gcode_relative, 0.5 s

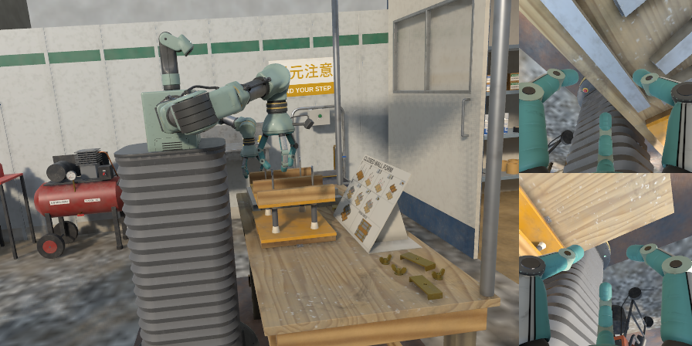R 354 -405 317, 0 0 -100, -81 -59 -1, 60, tips 0 -38 146, 32 19 147, -33 19 146. L 321 439 118, 0 0 -100, 99 -13 0, 74, tips 0 45 146, 39 -23 147, -39 -22 147. Base. Camera 195 -1529 537, 8 97 -21, 99 -10 -7

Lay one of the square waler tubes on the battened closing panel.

T1 G91 G1 X-0.9 Y-5.6 Z-1.3 A0.1 B0.0 C-0.2 S59.3
T2 G91 G1 X-6.6 Y4.8 Z-57.6 A0.0 B-0.3 C5.8 S74.1
